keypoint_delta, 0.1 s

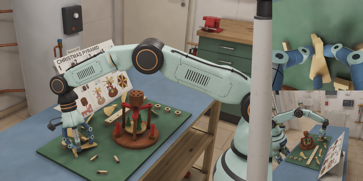R -209 699 924, 20 94 -26, -30 31 90, 43, tips 0 -13 146, 12 9 147, -52 30 147. Base. Camera 738, 1 44 90, 100 -2 0

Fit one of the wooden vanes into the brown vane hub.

R500499500496505514505496487t500504498i497496498m500500500 B500500500
